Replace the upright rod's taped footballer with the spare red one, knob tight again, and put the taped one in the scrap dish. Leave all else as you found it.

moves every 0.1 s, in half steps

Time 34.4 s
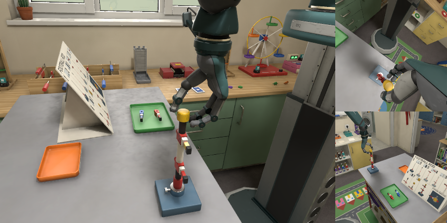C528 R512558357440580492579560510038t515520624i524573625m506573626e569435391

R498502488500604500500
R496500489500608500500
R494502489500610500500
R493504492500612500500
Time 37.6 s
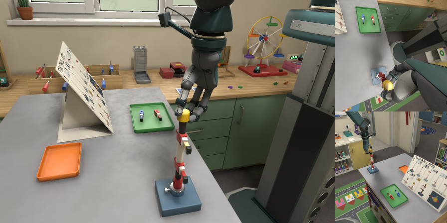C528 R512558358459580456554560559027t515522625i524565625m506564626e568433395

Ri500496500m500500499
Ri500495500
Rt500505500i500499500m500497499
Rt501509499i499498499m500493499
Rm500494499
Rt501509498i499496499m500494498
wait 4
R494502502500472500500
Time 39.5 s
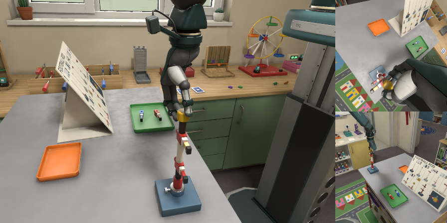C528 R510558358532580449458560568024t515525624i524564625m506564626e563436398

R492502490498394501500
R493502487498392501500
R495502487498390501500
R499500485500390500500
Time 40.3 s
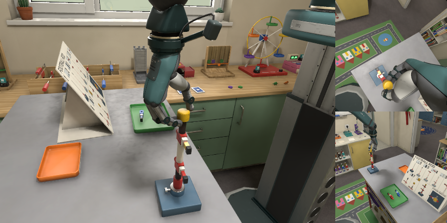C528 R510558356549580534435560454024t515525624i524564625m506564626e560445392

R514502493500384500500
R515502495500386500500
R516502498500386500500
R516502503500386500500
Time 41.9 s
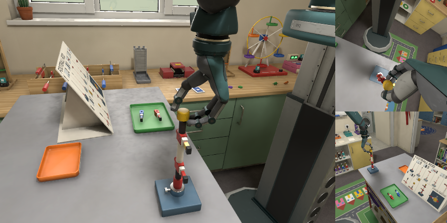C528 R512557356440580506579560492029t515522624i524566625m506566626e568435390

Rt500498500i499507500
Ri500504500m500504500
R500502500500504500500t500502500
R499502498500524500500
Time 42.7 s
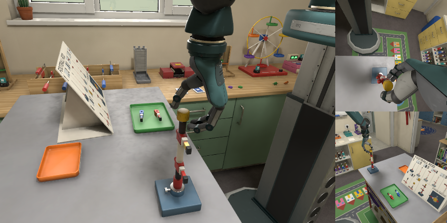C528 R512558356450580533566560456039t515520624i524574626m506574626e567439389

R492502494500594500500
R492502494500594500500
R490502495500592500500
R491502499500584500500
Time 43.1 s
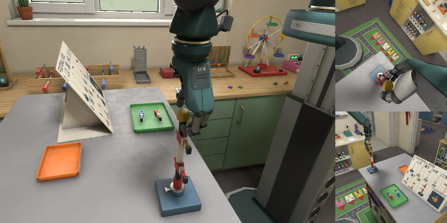C528 R511558356483580558524560424039t515520624i524574626m506574626e564443388

R492502501499572503500
R494502502491560510500
R499500503481552519500
R502496506475554526500
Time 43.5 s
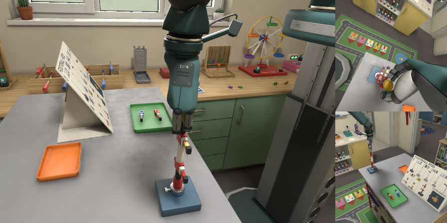C528 R511558356505583555482555418039t515520624i524574626m506574626e564440391

R500496506469556526500
R500496506466556525500
R500498506464556523500
R501498508461554520500
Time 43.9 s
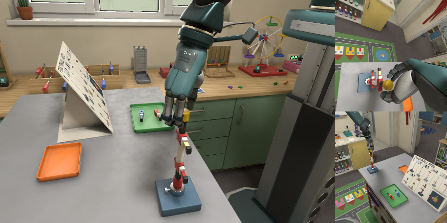C528 R511557356507595530440528425039t515520624i524574626m506574626e568431396

R501498510458552519500
R501500508463542515500
R502500506470532511500t500505500i500494500m500494500
R501502502483518506500
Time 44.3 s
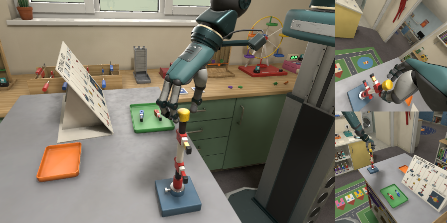C528 R511556357501600503417503444037t515521624i524573626m506573626e570428399

Ri500494500m500494499
Rt500504500i500494500m500494499
Rt500504500i500494500m500494500
Rt500504500i500494500m500495500
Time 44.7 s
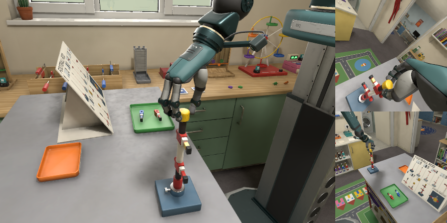C528 R511556357500600500416500446023t516526624i524564626m506565625e570428399

Rt500504500i500494500m500495500
Rt500502499i499498499m500499499
Rt500506498i499497498m500497498
Rt501511497i499495498m500496498
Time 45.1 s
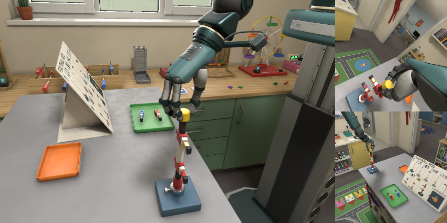C528 R511556357500600500416500446020t516527624i524562625m506563625e570428399

Rm500495498
hold
hold
R501492502i498494498
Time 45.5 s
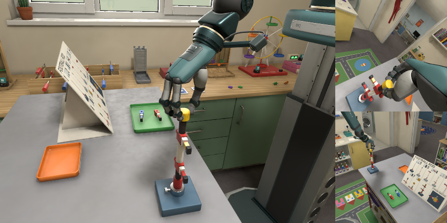C528 R511556357500600500416500446019t516529624i525562625m507563625e570428399

R501484502
R501480502
R500482500
R500490500
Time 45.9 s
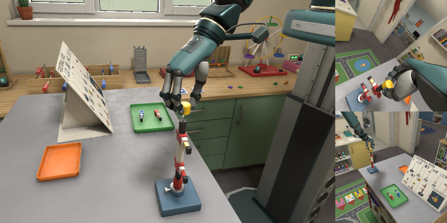C528 R511552357500600500416500446019t516529624i524562625m507563625e572425400

hold
hold
hold
R486502526500506500500
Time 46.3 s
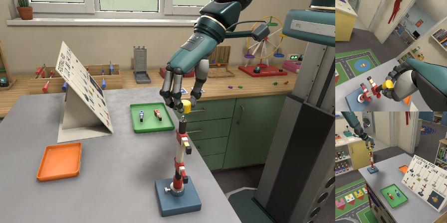C528 R511552357500600500416500446019t516529624i524562625m507563625e572425401

R473502556500514500500
R463502581500518500500
R457502594500522500500
R452502600500524500500
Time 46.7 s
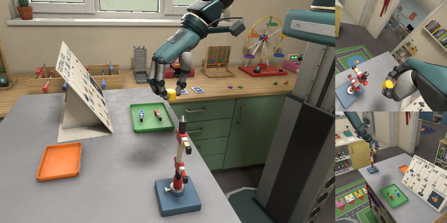C528 R504552372501600500410500457019t516529624i524562625m507563625e569424407

R451506602500524500500
R453516601501522502500
R456530596501520502500
R463556581502518499500
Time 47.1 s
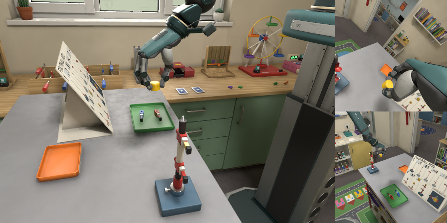C528 R494555392500600500404500472019t516529624i524562625m507563625e563427416

R471580563502512499500
R482598538501508502500
R492608520
R498612507
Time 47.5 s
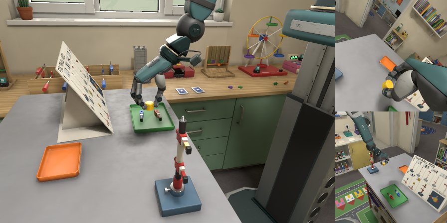C528 R490574400500600500402500479019t516529624i524562625m507563625e552441418

R501610502
R501610502
R501610502
R500608500
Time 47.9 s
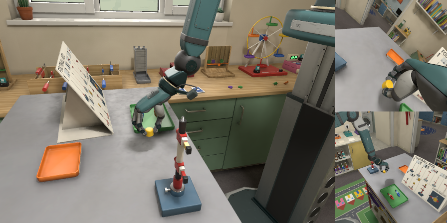C528 R490600401500600500402500479019t516529624i524562625m507563625e543461416

R502602499
R502580499
R500556500t500510498i500495499
R500536500
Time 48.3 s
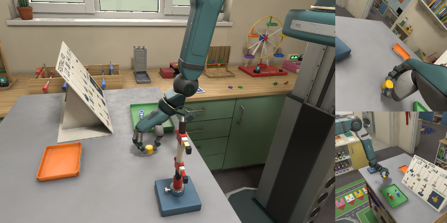C528 R490615401500600500402500479019t515529624i524562625m507563625e540477415

R502528499
R500516500
hold
hold
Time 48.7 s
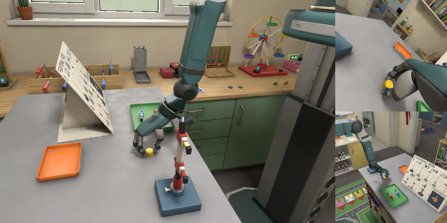C528 R490617401500600500402500479018t515529624i525561626m507563625e540481415

Rt500508498i499497499m499496499
Rt500503500i500499500m500499500
Rt500499500i500501500m500501500
Rt500497500i500503500m501503500
Rt500495500i500505500m500505500
Rt500491500i500512500m500510500
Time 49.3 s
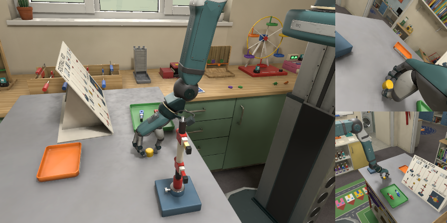C528 R490617401500600500402500479023t515526624i525564626m507565625e540481415

Rt500495500i499509500m500507500
Ri499505500m500504500
hold
hold
R500498500
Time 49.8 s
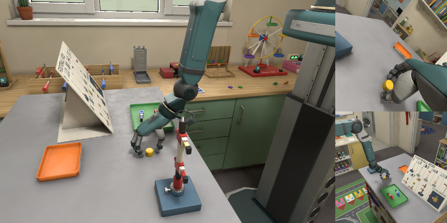C528 R490617401500600500402500479037t515521624i524573626m507573625e540481415

R500476500
R501452497t500506500i500495500m500495500
R502430495
R506416492500498500500t500502500i500498500m499500500
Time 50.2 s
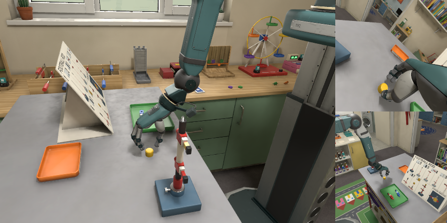C528 R490610400500600500402500479032t515523625i524570626m507570625e541471415

R506406487t501506499i500497499m500498499
R507402485501496497500t500501500i500499500m500499500
R507400485501496497500i500499500
R507398485
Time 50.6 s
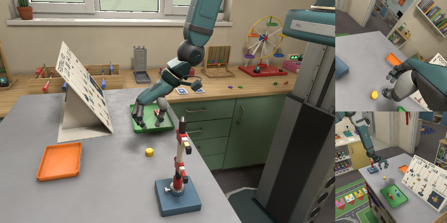C528 R492587397500600500403500476026t515527624i524568626m506568625e547452415

R505398485500498500500
R505398485500496500500
R508400480502496499500
R512404474499494498500
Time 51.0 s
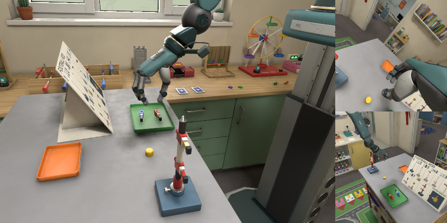C528 R493565394499600500404499474026t515527624i524568626m506568625e557434416

R519414459499490498500
R525430445500488500500
R531456432500484500500
R535478424499482498500
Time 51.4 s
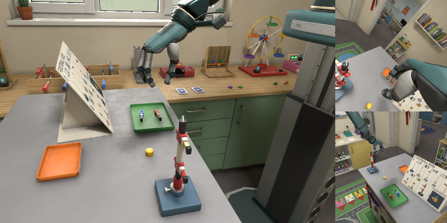C528 R498550384499600500406499465026t515527624i524568626m506568625e568423413

R536496422499482498500
R536508422499482498500
R537516419500482500500
R538518421500482500500
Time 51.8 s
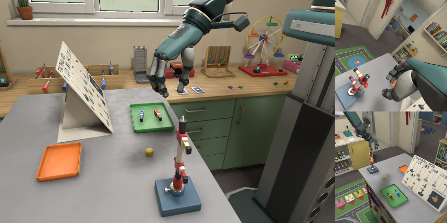C528 R505549370500600500411500455026t515527624i524568626m506568625e571423406

R531514432500486500500
R524512447500488500500
R515508469
hold
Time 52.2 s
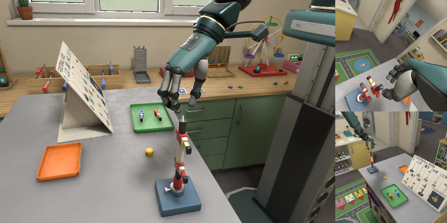C528 R511552357500600501416500446026t515527624i524568626m506568625e572425401

R503502497
hold
hold
hold
hold
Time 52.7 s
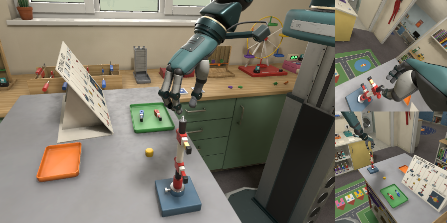C528 R511552357500600500416500446026t515527624i524568626m506568625e572425400

R499502498
hold
R500502500500500500500
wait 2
R500518500
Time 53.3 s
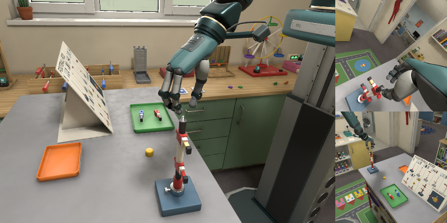C528 R511552357500600500416500446026t515527624i524568626m506568625e572425400

R500536500
R500544500
R500542500
R500534500
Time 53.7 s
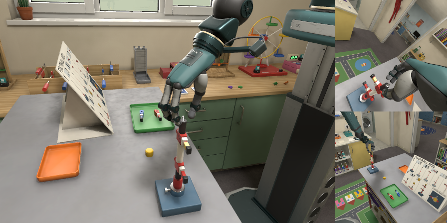C528 R511560356500600500416500446026t515527624i524568626m506568625e568430398

R500526500
R500516500
hold
hold
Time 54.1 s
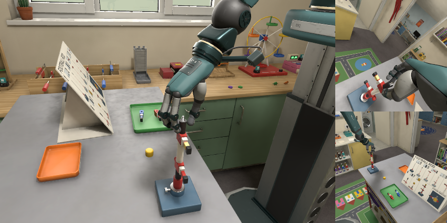C528 R511563356500600500416500446026t515527624i524568626m506568625e566433397

Rt500505500i500494500m500495500
hold
Rt500505500i500494500m500495500
Rt500504500i500494500m500495500
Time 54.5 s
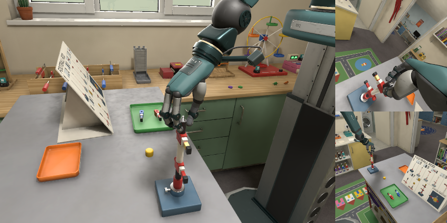C528 R511563356500600500416500446016t515531624i524561626m506563625e567433397

Rt500504500i500494500m500495500
Rt500505500i500494500m500495500
Rt500505500i500494500m500495500
Rt500502499i500498499m500499499
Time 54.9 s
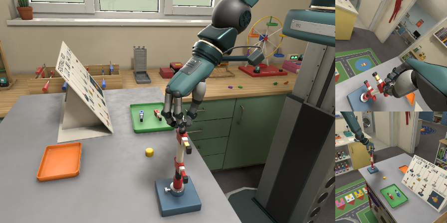C528 R511563356500600500416500446008t515534625i524556626m507558626e567432397

Rt501507497i499497498m500498498
Rt501511496i498495497m499496497
Rt501512496m499495498
hold
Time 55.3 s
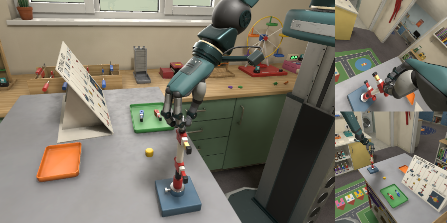C528 R511563356500600500416500446007t515535624i524556625m506558625e567433397

Ri499494498
hold
hold
R500476500
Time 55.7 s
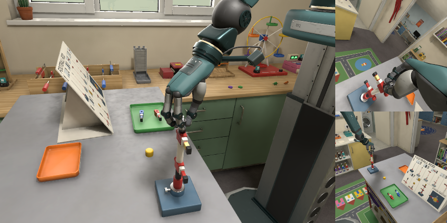C528 R511563357500600500416500446006t515535624i524556625m506558625e567432397

R500452500
R500438500
R499438504500502500500
R494450525500506500500
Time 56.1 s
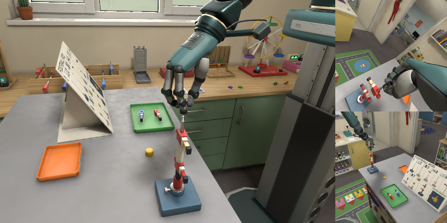C528 R511551357500600500416500446006t515536624i524556625m506558625e572424401

R491466552500510500500
R486488579500516500500
R482506598500520500500
R481528602501522497500
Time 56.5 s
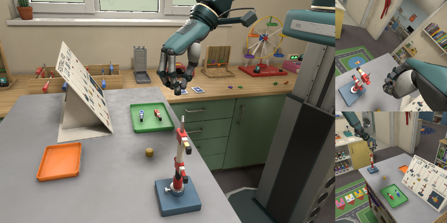C528 R508548374500600499410500457006t515536624i524556625m506558625e573420408

R481544596502520499500
R487570577502516499500
R491592552500510500500
R493606528500506500500
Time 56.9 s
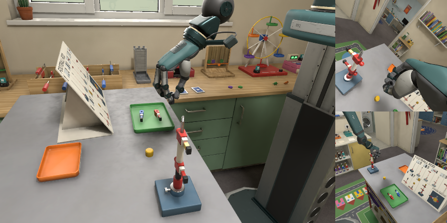C528 R506561387501600500406501466006t515536624i524556625m506558625e564427412

R496610512
R499610504
R501610502
R501610502
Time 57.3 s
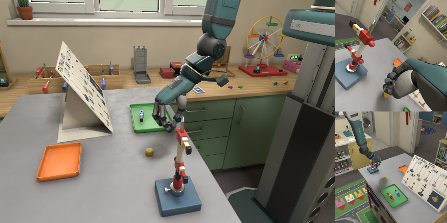C528 R505587388501600500405501467006t515536624i524556625m506558625e551446408

R501610502
R500608500
R500600500
R500578500
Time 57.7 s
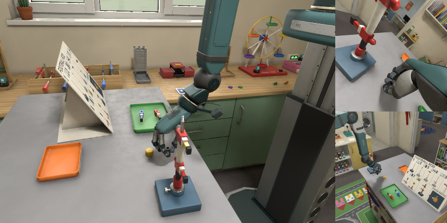C528 R505606388501600500405501467006t515536624i524556625m506558625e544467406

R501554502
R501536502
R500526500
R500516500
